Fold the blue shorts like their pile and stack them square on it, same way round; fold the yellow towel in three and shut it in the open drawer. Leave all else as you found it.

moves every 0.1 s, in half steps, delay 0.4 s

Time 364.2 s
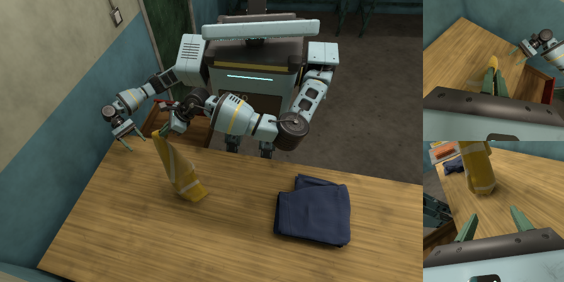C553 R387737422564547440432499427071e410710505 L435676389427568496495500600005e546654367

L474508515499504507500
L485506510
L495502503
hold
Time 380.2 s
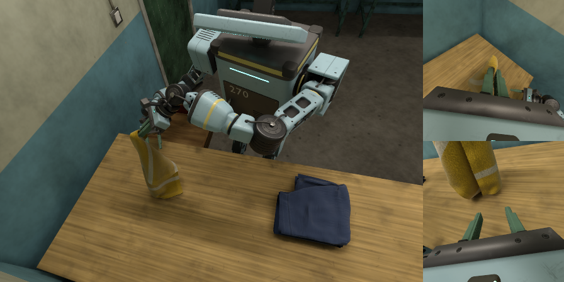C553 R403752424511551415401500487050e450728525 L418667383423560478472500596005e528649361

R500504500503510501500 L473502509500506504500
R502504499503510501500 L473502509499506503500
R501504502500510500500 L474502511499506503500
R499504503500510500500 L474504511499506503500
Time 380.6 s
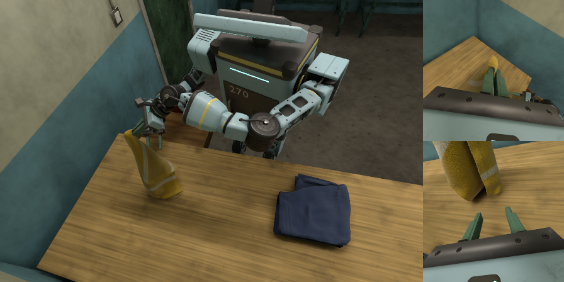C553 R402753425505552415400500495050e453729526 L412668385421559480476500597005e524650364

R498502501500510500500 L475502508499504503500
R500502500 L485500506499502503500
L495500503
hold
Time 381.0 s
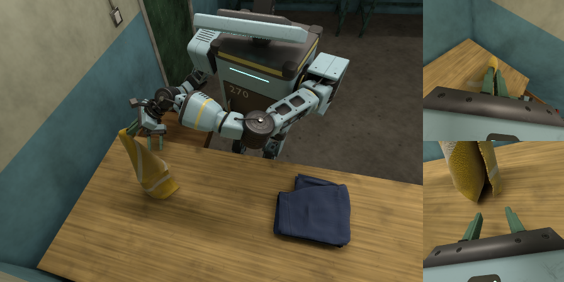C553 R402754425498553415400500502050e456730527 L406669387419557483480500598005e521652368

hold
hold
hold
L500498500
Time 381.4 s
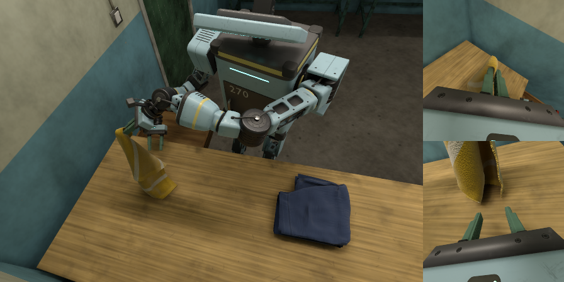C553 R402754425495553415400500506050e458731527 L403669388418556484481500598005e519652371

R499498498 L503496501
L501496502
L500498500
hold
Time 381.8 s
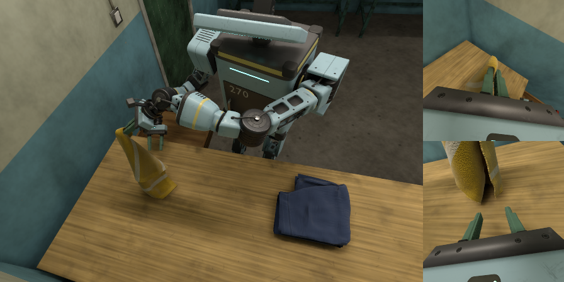C553 R402754425495553415400500506050e458731527 L403669388418556484481500598005e519652371

hold
hold
hold
hold
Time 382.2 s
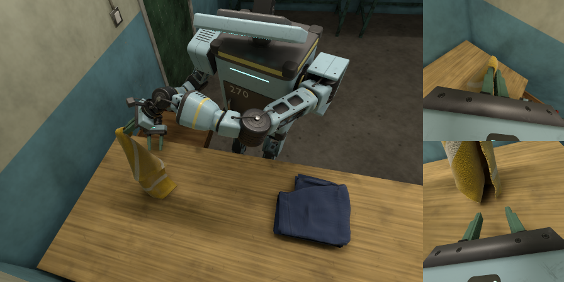C553 R402754425495553415400500506050e458731527 L403669388418556484481500598005e519652371

hold
hold
hold
hold
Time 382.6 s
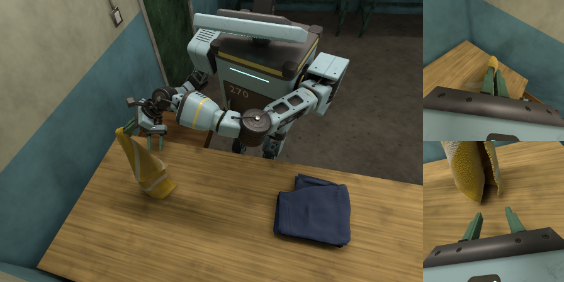C553 R402754425495553415400500506050e458731527 L403669388418556484481500598005e519652371

L500500500500502500500
hold
hold
hold
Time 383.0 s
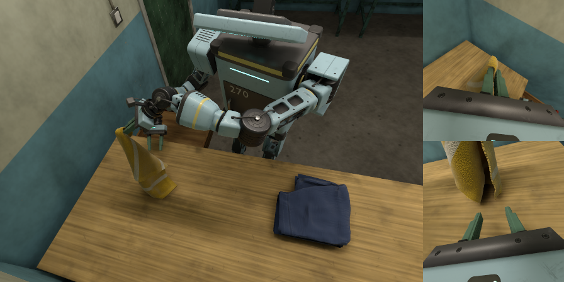C553 R402754425495553415400500506050e458731527 L403669388418556484481500598005e519652371

hold
hold
hold
hold
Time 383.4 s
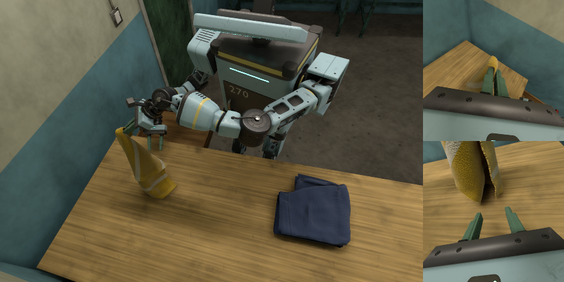C553 R402754425495553415400500506050e458731527 L403669388418556485482500598005e519652371

hold
hold
hold
hold
